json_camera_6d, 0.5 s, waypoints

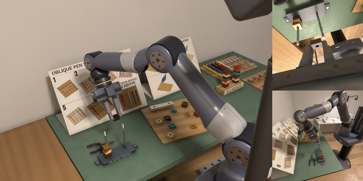R -82 96 1177, 34 94 6, 84 -33 44, 25. Base. Camera 876, -4 -85 -52
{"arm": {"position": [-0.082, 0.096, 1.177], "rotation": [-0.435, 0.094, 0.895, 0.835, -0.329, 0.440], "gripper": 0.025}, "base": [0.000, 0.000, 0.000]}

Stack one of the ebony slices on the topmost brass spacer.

{"arm": {"position": [-0.122, 0.136, 1.145], "rotation": [-0.417, 0.090, 0.904, 0.849, -0.315, 0.423], "gripper": 0.000}, "base": [0.000, 0.000, 0.000]}
